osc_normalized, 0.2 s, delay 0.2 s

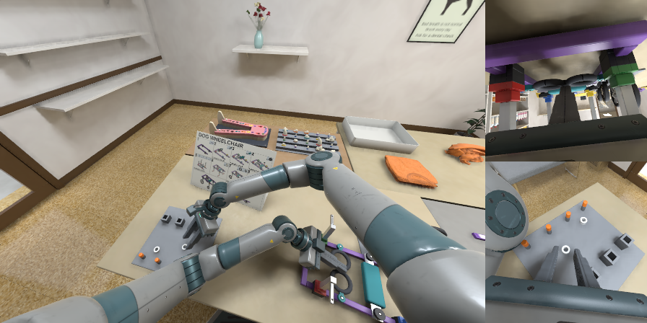R 392 215 45, -28 54 -79, 88 47 0, 35. L 300 -350 43, -33 -81 -48, 93 -38 0, 0. Base. Head 0 43. Camera 138 1 710, 73 0 -68, 0 -100 0

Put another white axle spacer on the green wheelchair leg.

[-0.023, 0.044, -0.063, 0.000, 0.005, -0.011, 0.46, 0.000, 0.002, 0.001, 0.000, 0.000, 0.000, 0.92, 0.000, 0.000, 0.000, 0.000, 0.000]
